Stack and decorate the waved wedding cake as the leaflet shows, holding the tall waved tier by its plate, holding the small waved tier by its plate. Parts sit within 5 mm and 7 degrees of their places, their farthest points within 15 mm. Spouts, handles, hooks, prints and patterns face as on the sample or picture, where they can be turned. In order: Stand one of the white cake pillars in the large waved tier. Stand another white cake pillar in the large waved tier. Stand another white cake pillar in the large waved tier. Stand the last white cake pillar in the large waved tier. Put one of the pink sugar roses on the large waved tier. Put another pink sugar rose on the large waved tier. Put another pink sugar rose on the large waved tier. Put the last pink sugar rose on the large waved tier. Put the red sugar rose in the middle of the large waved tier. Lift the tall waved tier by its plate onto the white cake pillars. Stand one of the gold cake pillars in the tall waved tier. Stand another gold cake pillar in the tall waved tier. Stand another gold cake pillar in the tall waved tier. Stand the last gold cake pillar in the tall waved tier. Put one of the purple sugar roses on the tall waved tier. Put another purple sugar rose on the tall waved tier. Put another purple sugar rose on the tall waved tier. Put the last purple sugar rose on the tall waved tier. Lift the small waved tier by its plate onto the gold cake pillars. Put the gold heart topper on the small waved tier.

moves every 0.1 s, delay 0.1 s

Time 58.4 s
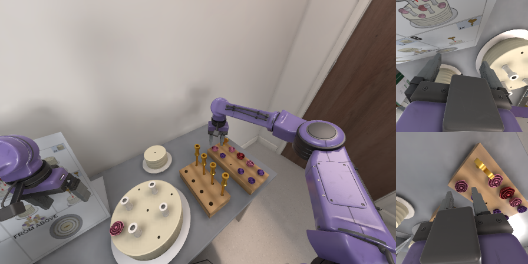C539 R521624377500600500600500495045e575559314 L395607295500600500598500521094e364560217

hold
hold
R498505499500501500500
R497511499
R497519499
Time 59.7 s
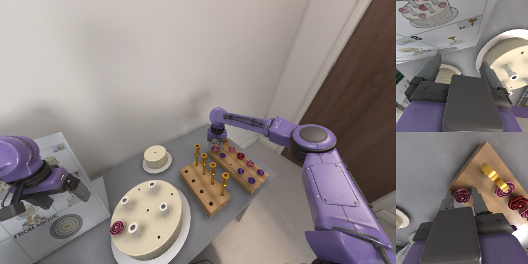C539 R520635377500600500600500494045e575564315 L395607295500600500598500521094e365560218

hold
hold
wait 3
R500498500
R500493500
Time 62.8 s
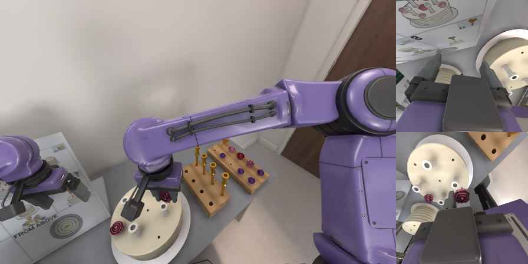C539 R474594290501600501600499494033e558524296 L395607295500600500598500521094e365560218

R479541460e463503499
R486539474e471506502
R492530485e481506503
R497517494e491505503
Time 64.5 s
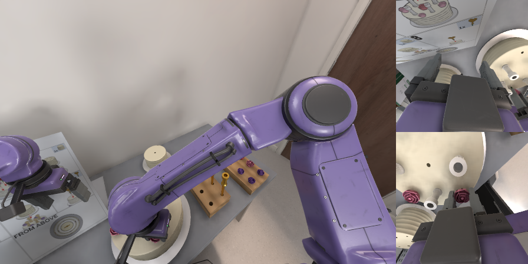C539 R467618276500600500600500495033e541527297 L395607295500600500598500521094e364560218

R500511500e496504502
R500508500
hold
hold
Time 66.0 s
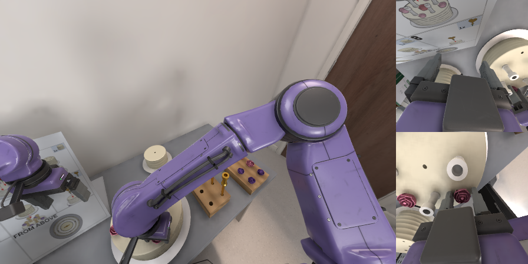C539 R467621276500600500600500494045e539528298 L395606295500600500598500521094e365560218

R500470501e512491496
R503458503e519489494
R512455516e531491498
R524463530500499500500e541496503
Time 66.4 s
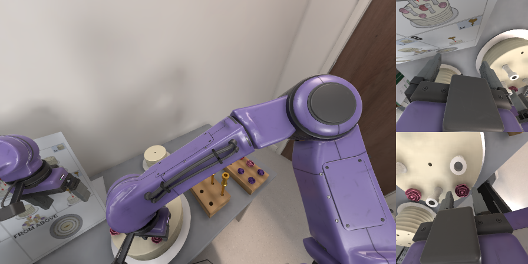C539 R468613276500600500600500494045e543526296 L395607295500600500598500521094e365560218

R533474544500498500500e549503508
R539484551500497500500e551509510
R541489554500497499500e550513509
R542491554500497499500e548515506
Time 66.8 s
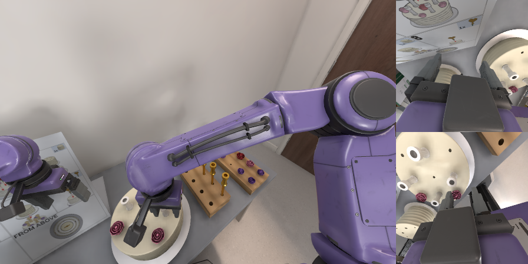C539 R477602288499600500600501496045e558526298 L395607295500600500598500521094e364561218

R542491554500497499500e545516504
R543491555e542517502
R543492555500497499500e539517501
R543494555e535518500
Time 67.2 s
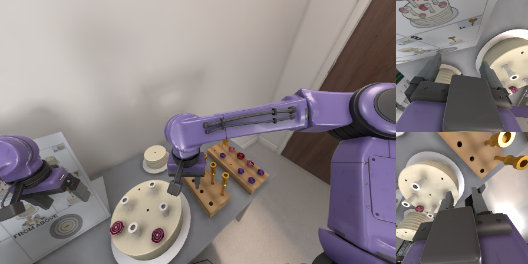C539 R491598306499600500600501500045e574531300 L395607295500600500598500521094e365561218

R543496555501497499500e531518499
R542499556501497499500e527519500
R543502556501497499500e523520501
R543505556500497499500
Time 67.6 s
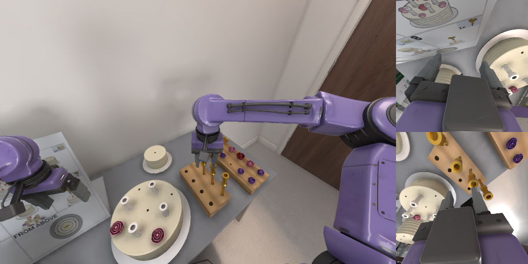C539 R505596325499600500600501503045e585538300 L395607295500600500598500521094e365561218

R542510555
R541515554500497500500
R540521553e510522506
R540525552501497500500e508523507
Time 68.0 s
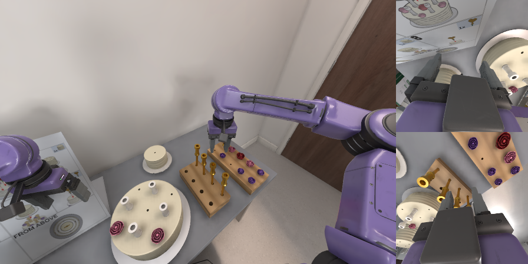C539 R519599344500600499600500506045e591544300 L395607295500600500598500521094e364560218

R540527552501498499500e505525509
R539528551501497499500
R537527548
R534525544501498499500
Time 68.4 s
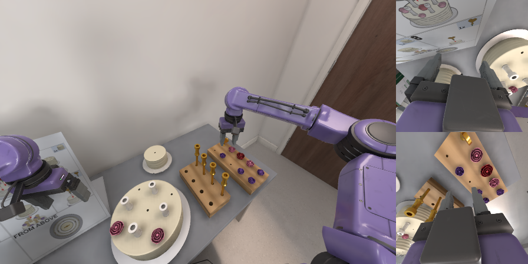C539 R531606359499600499600501509045e593552303 L395607295500600500598500521094e364560217

R527520535
R518514524501499500500
R509508513501499500500
hold
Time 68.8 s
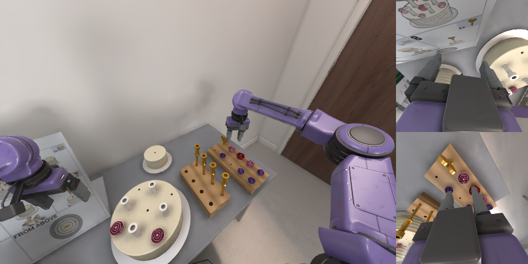C539 R542614374500600499599500511045e592557306 L395607295500600500598500521094e364561217

hold
hold
R500508500
R500516500
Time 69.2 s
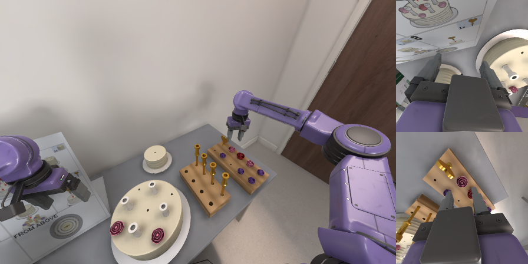C539 R543615375500600500599500512045e591557306 L395607295500600500598500521094e365560218

R500528500
R500535501e501516504
R500538501
R501537501
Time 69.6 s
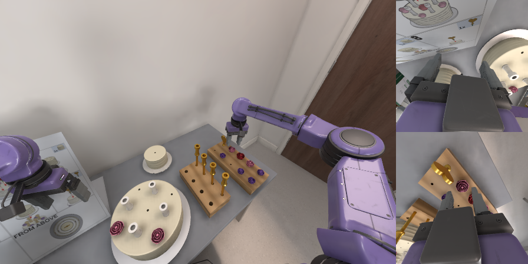C539 R543624375500600500599500512045e592560307 L395607295500600500598500521094e365560218

R500529500
R500522500
R500512499
hold
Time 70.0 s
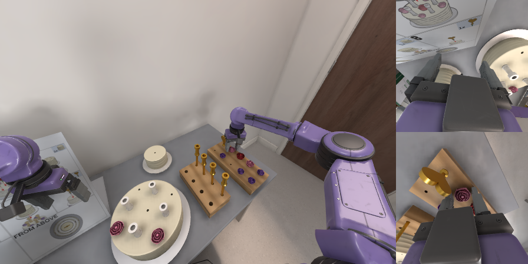C539 R543634375500600500599500512045e591564308 L395607295500600500598500521094e364561218

R500501500
hold
R500500500500500500486
R500500500
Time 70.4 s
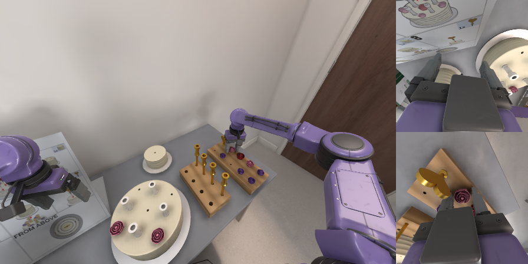C539 R543635375500600500599500512041e591565308 L395607295500600500598500521094e364561218

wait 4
R500499500
R500493500
R500485500
R499470500e500490498
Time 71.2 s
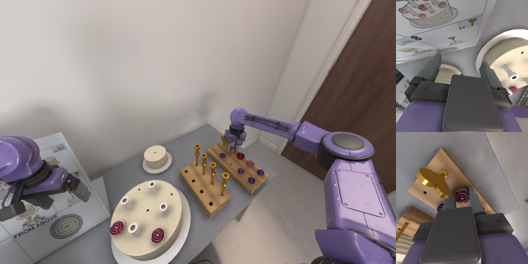C539 R543634375500600500599500512033e591565308 L395607295500600500598500521094e364561217

R497457498e500486497
R485450491e497481497
R473450483e493476497
R461454476e488476499
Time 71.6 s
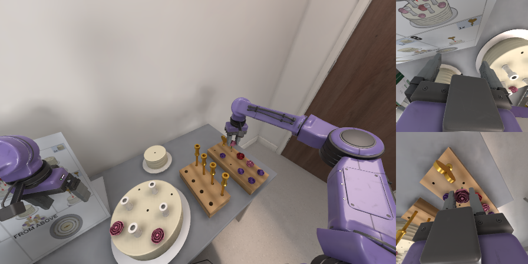C539 R541620374500600500599500512033e591560307 L395607295500600500598500521094e364560217

R455458473e485476500
R452461471e482476500
R452462470e479475500
R452463470e477476500
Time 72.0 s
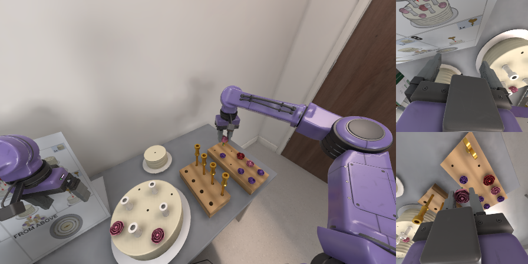C539 R526606365500600500599500512033e587552306 L395607295500600500598500521094e365560218

R451463470e474475499
R450465470e471476499
R449469469e469476498
R447477467e467480499
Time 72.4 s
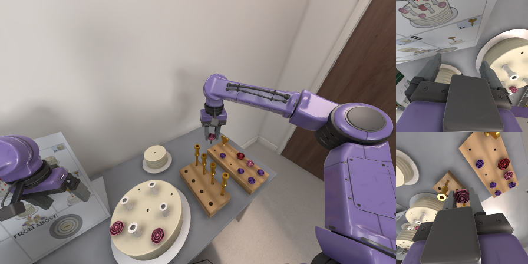C539 R509593355500600500599500512033e579543306 L395607295500600500598500521094e365560218

R445486466e464483499
R443498465e463489501
R443506466e461493501
R443512465e460496502
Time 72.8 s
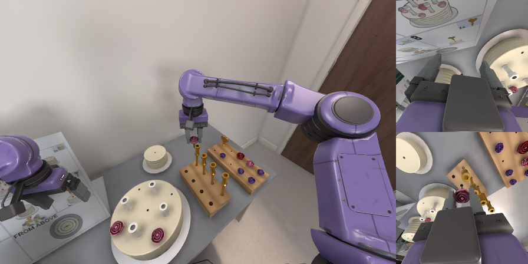C539 R490589343500600500599500512033e567537306 L395607295500600500598500521094e365560218

R444515465e458498501
R444516465e456500499
R444516466e454502497
R443516466e452504495
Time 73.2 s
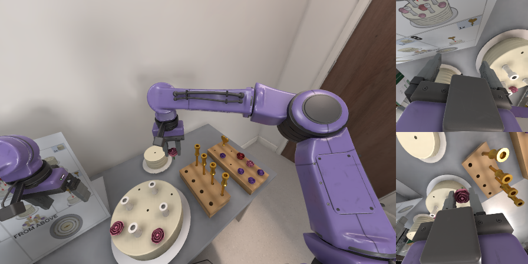C539 R473593333501600500599499512033e553536306 L395607295500600500598500521094e365560218

R443516466e450506493
R443516465e449508490
R446516467e450510488
R454521472e458512489
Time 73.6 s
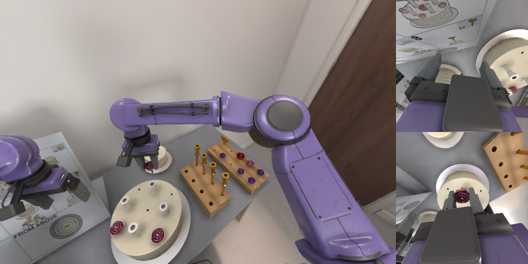C539 R454599321501600500599499512033e535537304 L395607295500600500598500521094e365560218

R465525479e468514493
R480525488
R491522495
R498514500
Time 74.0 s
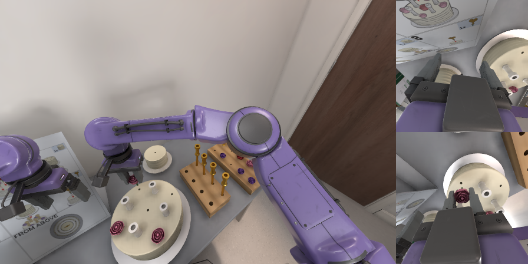C539 R440607313500600500599500512033e523542301 L395607295500600500598500521094e365560218

R500507500
hold
hold
R500503500
R500507500
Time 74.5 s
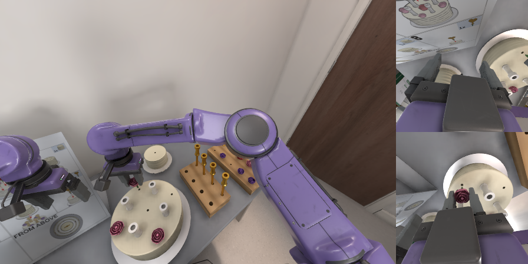C539 R440610313500600500599500512033e522543301 L395607295500600500598500521094e365560218

R500512500
R500514500
R501515500
R501516500
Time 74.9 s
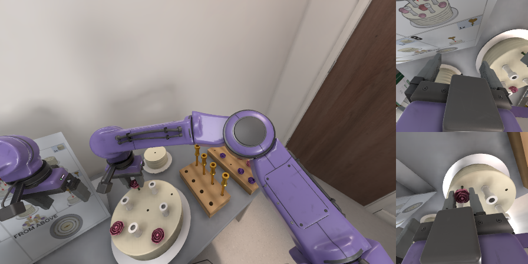C539 R440614313500600500599500512033e522544301 L395607295500600500598500521094e365560218

R501516500e499508504
R500516500e499509504
R500514500e499508503
R500511500e499506502
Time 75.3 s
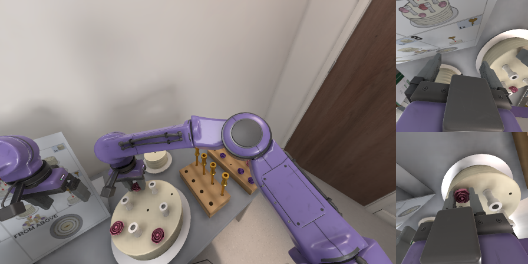C539 R440619313500600500599500512033e522546303 L395607295500600500598500521094e365560218

R500507500
R500504500
hold
hold
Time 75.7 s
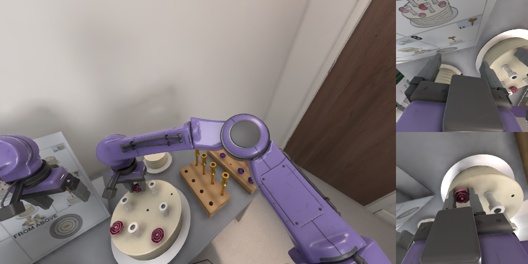C539 R440621313500600500599500512033e521548303 L395606295500600500598500521094e364560218

R500501500500500500512
R500500500
R500499500
R500497500
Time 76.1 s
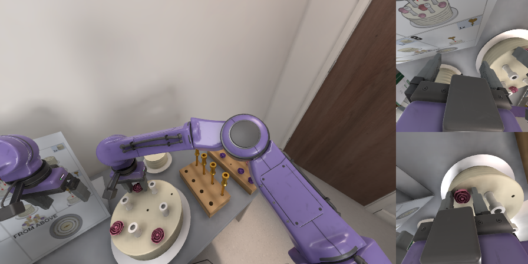C539 R440621313500600500599500512045e521548303 L395606295500600500598500521094e365560218

R500492500
R500485500
R500471500
R503458501e505483494
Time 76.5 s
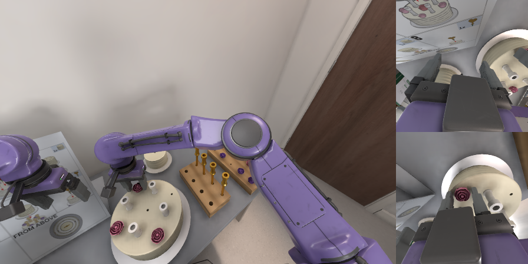C539 R440618313500600500599500512045e522547302 L395606295500600500598500521094e365560218

R514453504e516479498
R529457509e530478503
R545469514e544480508
R557479518e554484510
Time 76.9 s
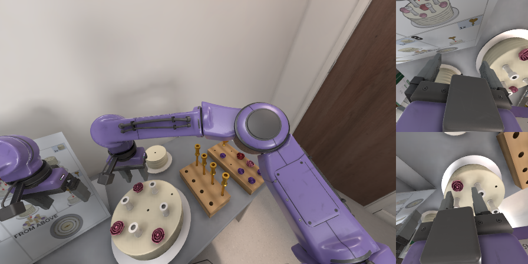C539 R446603315500600501599500512045e527540302 L396607295500600500598500521094e365561218

R563487520e559488510
R565490520e560491507
R565491520e559494504
R565491520e559498501
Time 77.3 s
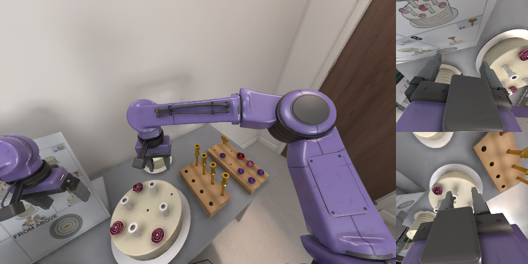C539 R466598321499600500599501512045e546535305 L395607295500600500598500521094e365560217

R565492520e558501498
R565493520e557503495
R565495520e555506493
R565496521e553509491
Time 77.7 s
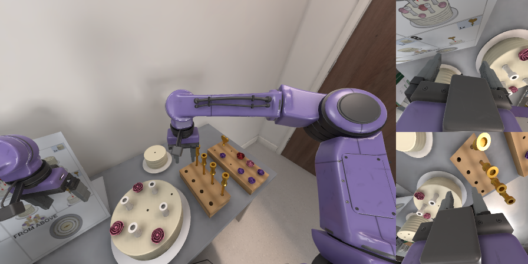C539 R488595328499600500599501512045e566535304 L395606295500600500598500521094e365560217

R566500521e552513489
R566504521e550516488
R565510520e547520487
R563517519e544523487
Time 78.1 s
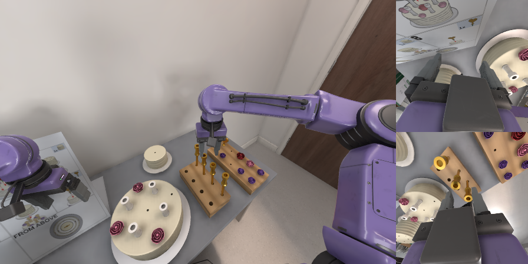C539 R510595335499600500599501512045e585539301 L395607295500600500598500521094e365561217

R560525519e540527487
R558531518e537529487
R557535518e534530486
R556536517e531531486
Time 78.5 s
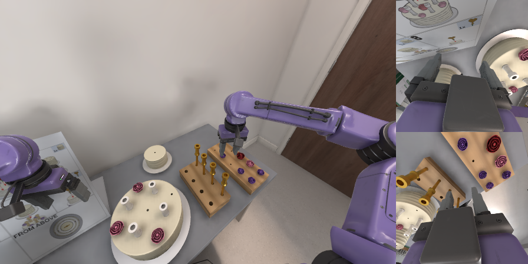C539 R527602341499600500599501512045e599547296 L395607295500600500598500521094e364560218

R555537517
R553537516
R551535516
R546532515500500499500
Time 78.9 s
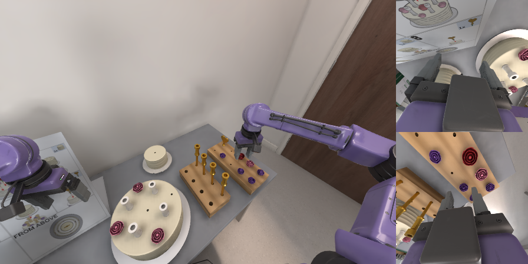C539 R548616347499600500599501512045e610558291 L395607295500600500598500521094e364560217

R536524511
R525517507
R513508504
hold
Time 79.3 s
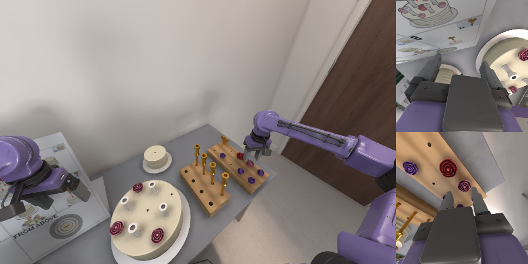C539 R560624351500600500599500512045e614563287 L395607295500600500598500521094e364560217

hold
R500500500
hold
R500501500
R500506500
R501513500
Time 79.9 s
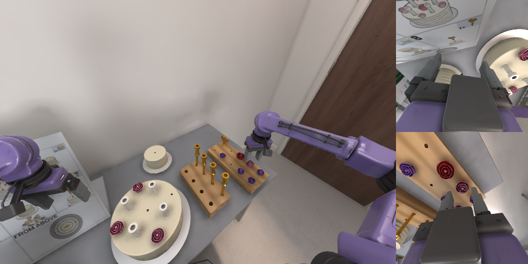C539 R561624351500600500599500512045e614564287 L395607295500600500598500521094e364560218

R501520500
R501524500
R501523500
R500519500
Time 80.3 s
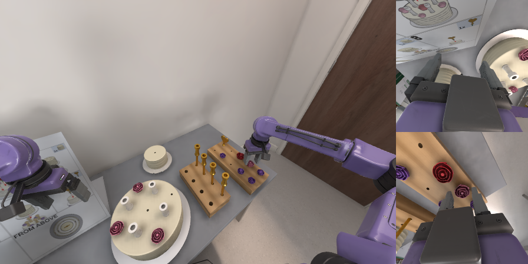C539 R561631351500600500599500512045e614565287 L395607295500600500598500521094e364560218

R500511500
hold
hold
R500500500
